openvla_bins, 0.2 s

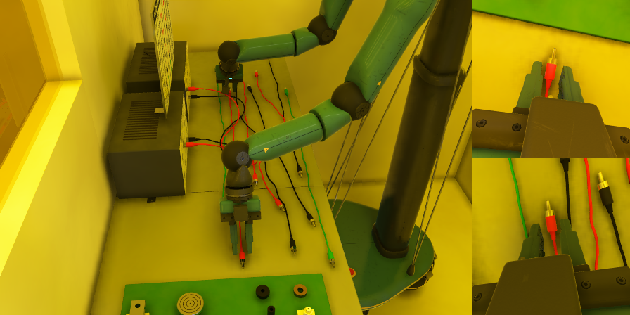R -25 -260 1697, -1 36 93, 100 -5 3, 24. L 14 218 1107, 5 99 15, -100 6 -4, 24. Base. Camera 895, -2 -78 -62

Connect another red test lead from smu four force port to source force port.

128 133 141 128 128 128 66 128 138 131 128 128 128 66 128 128 128
